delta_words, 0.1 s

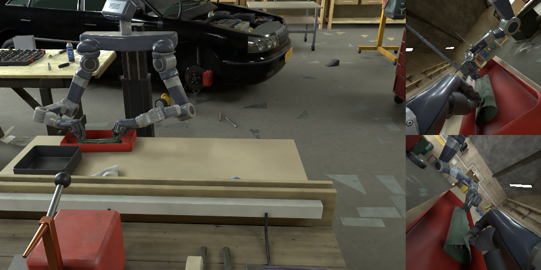R -618 863 1816, 52 82 -24, 84 -54 -5, 0, tips 14 40 125, 21 50 125, 6 50 127, -10 43 56, -22 42 51. L -446 865 1823, -54 82 -18, 84 54 -4, 0, tips 14 -41 125, 26 -47 125, 7 -51 127, -10 -43 56, -22 -42 51. Base. Camera 1744, 0 43 90, 100 1 0

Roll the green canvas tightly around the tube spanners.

R left 1 down 1 away 1 tipaway 0t504529487i498486494m498484490r500500500l500500500 L right 1 down 1 tipaway 0t504472487i493512494m497517491r500500500l501501500 B500500500
